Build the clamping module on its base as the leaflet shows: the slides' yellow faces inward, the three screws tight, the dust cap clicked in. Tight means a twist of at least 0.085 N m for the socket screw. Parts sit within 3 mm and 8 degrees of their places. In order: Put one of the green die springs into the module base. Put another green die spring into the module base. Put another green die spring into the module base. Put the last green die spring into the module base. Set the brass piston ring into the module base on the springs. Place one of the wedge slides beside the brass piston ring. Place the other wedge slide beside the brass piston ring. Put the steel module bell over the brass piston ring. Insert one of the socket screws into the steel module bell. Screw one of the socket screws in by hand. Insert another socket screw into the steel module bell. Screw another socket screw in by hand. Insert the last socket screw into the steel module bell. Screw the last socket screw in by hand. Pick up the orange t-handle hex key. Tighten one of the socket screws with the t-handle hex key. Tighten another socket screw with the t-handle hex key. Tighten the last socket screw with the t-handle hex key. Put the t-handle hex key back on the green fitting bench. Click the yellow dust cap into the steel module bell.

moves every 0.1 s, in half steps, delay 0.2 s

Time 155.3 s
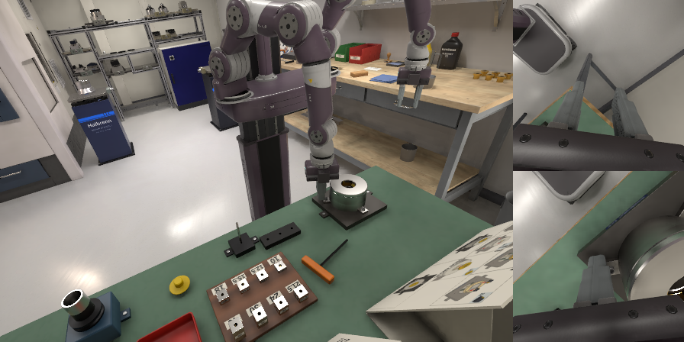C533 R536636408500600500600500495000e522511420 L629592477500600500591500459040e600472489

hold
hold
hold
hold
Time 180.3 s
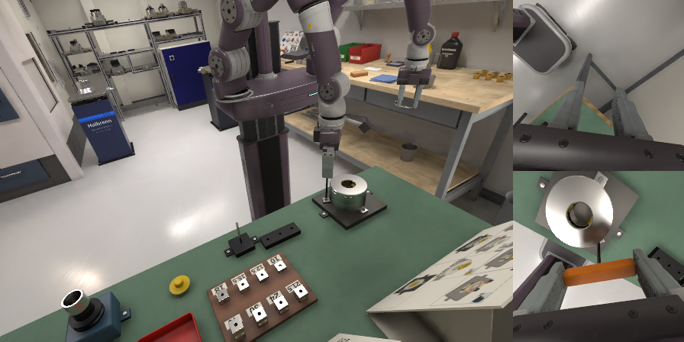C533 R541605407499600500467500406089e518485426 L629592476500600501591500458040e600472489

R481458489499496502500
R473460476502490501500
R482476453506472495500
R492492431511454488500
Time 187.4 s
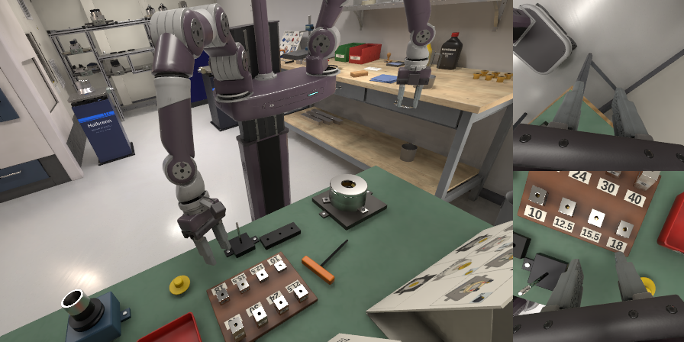C533 R455622349521594474435494425044e454507397 L629591476500600501591500458040e600472489

R410498503496552485500
R427502503495538489500
R449506503496524495500
R476504503498512499500
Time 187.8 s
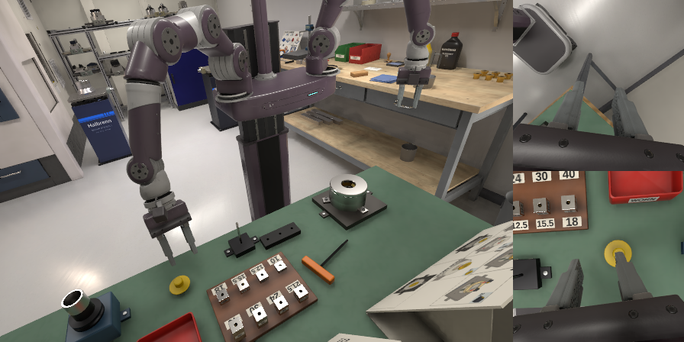C533 R437623349520591464413500451044e442510401 L629591476500600501591500458040e600473489

hold
R500498503500500500500
hold
hold
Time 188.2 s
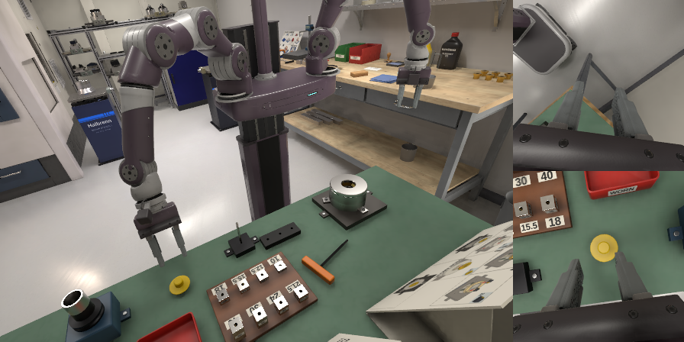C533 R435623349519591463411500454044e440511402 L629591476500600501591500458040e600473489

hold
hold
R502496501
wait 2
R500498503
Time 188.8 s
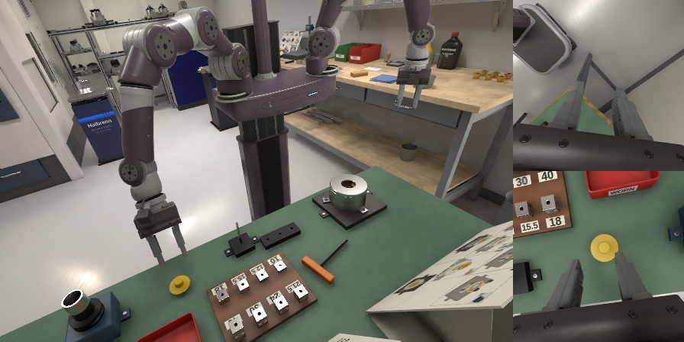C533 R435623349520591463411500454044e440511402 L629591476500600501591500458040e600473489

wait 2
R497514493 Le492504504
R497532483
R498538482498500499500
R501536481497500500500
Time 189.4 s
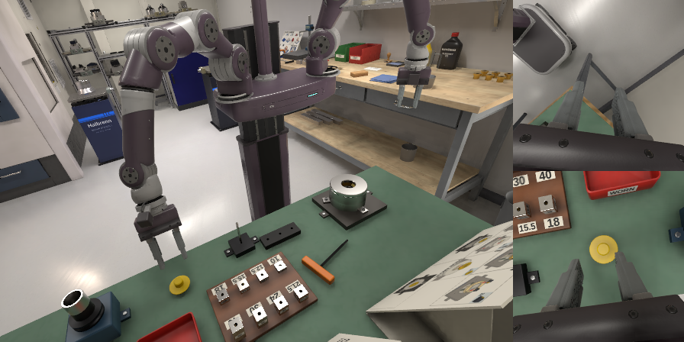C533 R435627347520591463411500454044e440515401 L629592476500600501591500459040e599473489

R503534485
R505528489
R506522492
R505516493
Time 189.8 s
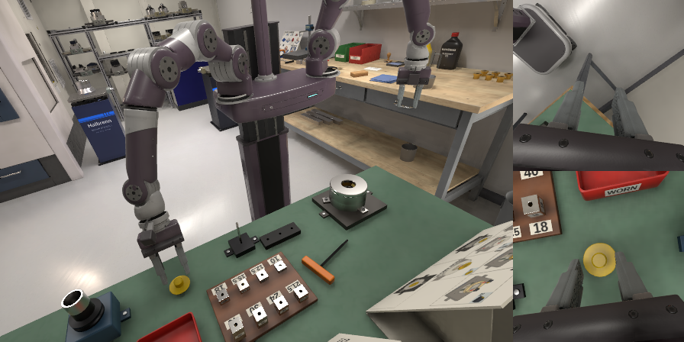C533 R436636343520591463411500454044e440523398 L629591476500600501591500458040e599473489

hold
hold
hold
R500498503
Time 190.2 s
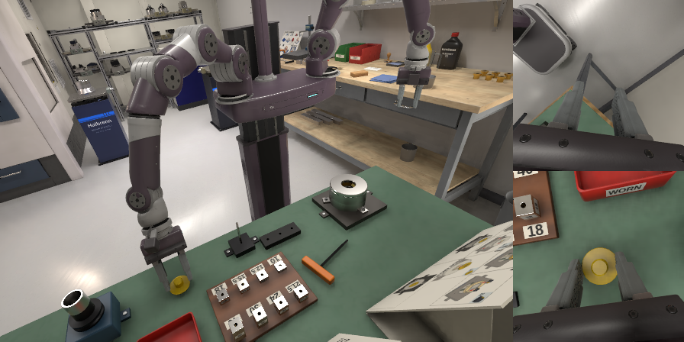C533 R436637342520591462411500454044e440526397 L629591476500600501591500458040e599473489

hold
R500498503500500500466
hold
hold
R499498502
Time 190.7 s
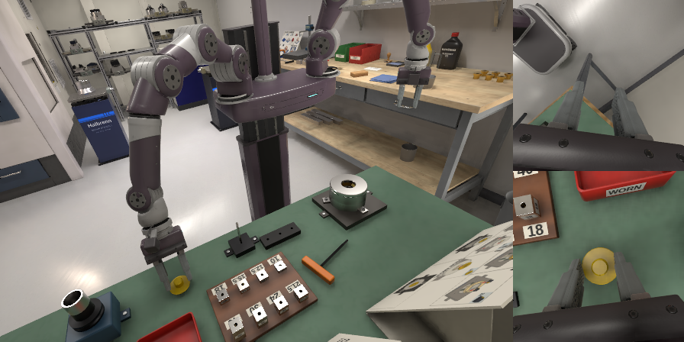C533 R436637343520591462411500454020e441526397 L629591476500600501591500458040e599473489

hold
hold
R505474503500498500500
R514450505499494502500
R536434508499488502500
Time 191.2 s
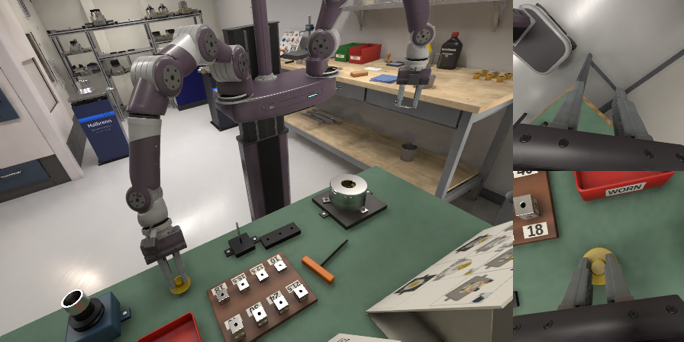C533 R436635343520591462412500453020e441524398 L629591476500600501591500458040e599473489

R560424513499480502500
R572424516498476503500
R578430518498476503500
R586446524500474503500
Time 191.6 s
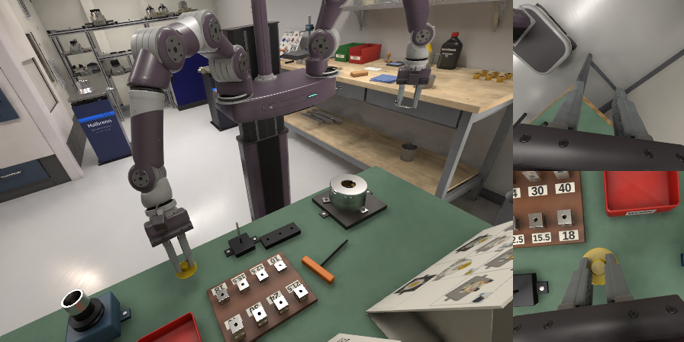C533 R449618345522590463420496441020e448509400 L629591476500600501591500458040e599473489

R594464529502472501500
R600482531501472498500
R604494534500474497500
R603498538501476498500
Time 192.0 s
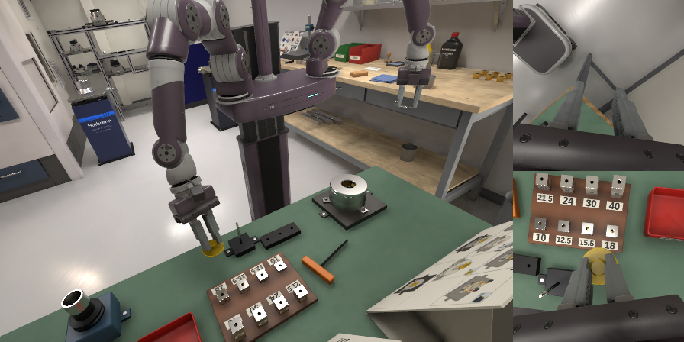C533 R470612351528591469433495426020e459499403 L629591476500600501591500458040e599473489

R602498540501474498500
R599498543501474498500
R596498548501474498500
R595498552501474498500
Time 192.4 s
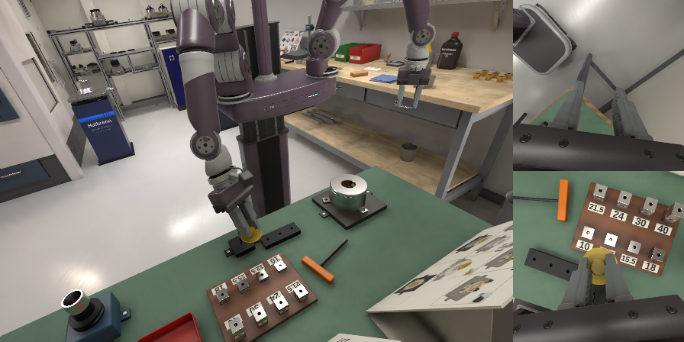C533 R492612360533591475448495415020e471498406 L629592476500600501591500458040e599473489

R595498552502474497500
R594498554502474497500
R593498555502474497500
R591498559502474497500
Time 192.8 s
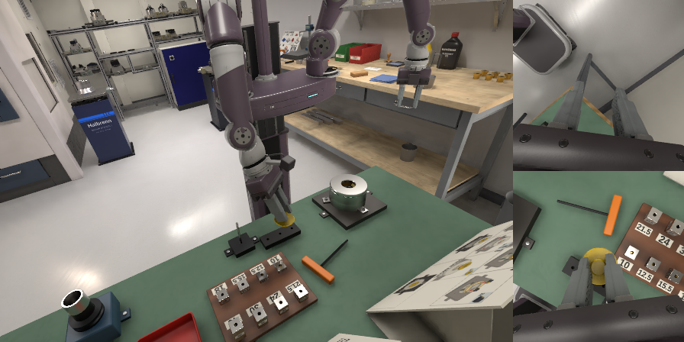C533 R513612371538591483466496406020e483497410 L629592476500600501591500458040e599473489

R587498564501474498500
R585498567501474498500
R583498570504474498500
R582498572504474498500
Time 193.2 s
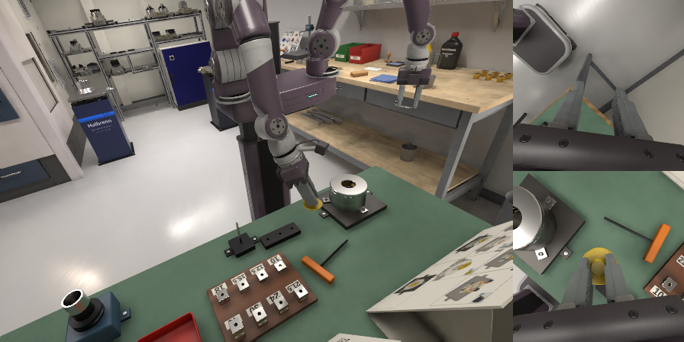C533 R530612383540591490482497402020e494496415 L629592476500600501591500458040e599473489

R580498571504474498500
R580498571502474497500
R577502568502474497500
R560508557501478498500
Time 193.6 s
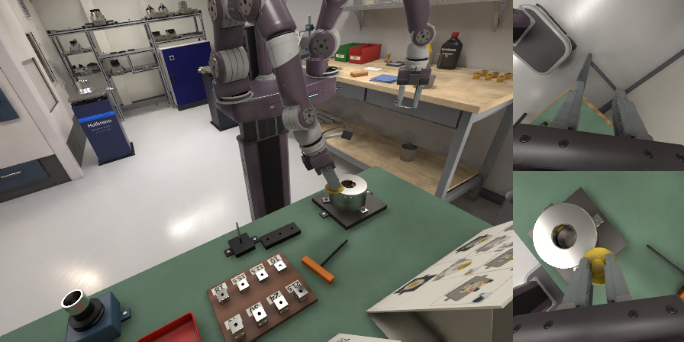C533 R550612400542591501504499400020e506496421 L629592476500600501591500458040e599473489

R542510541501484498500
R520508524
hold
hold
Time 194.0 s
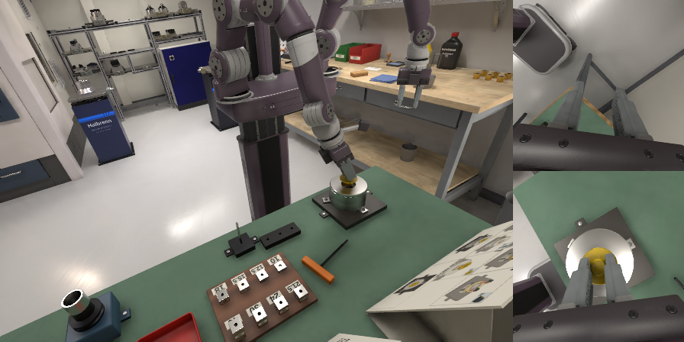C533 R558614407542591505513500401020e513499424 L629592476500600501591500458040e599473489

hold
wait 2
R497498500
R497498498
hold
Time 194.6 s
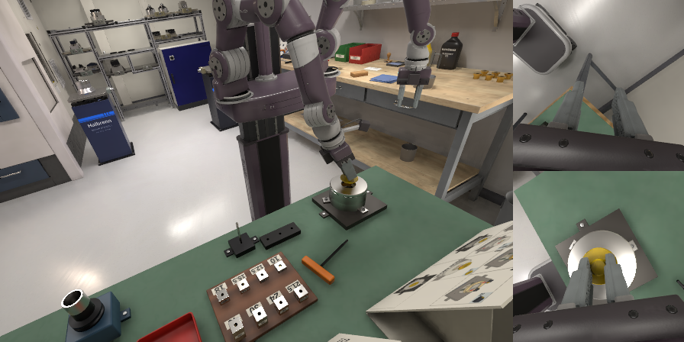C533 R558614407542591506513500401020e512499424 L629592476500600501591500459040e599473489

hold
hold
R496506502
R496514502
R497516500
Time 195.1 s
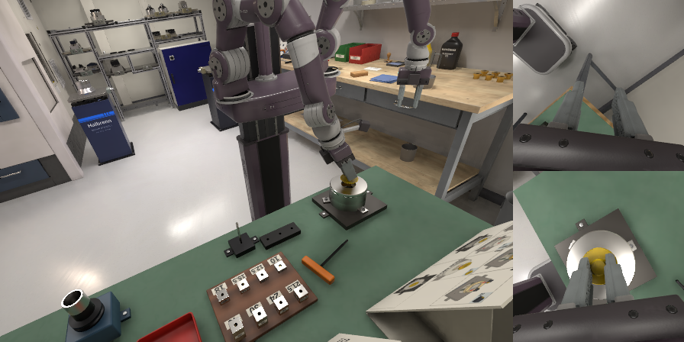C533 R557615407542591506513500401020e512499424 L629592476500600501591500458040e599473489

R496514499
R496512499
R497512500500500500500
R499512502
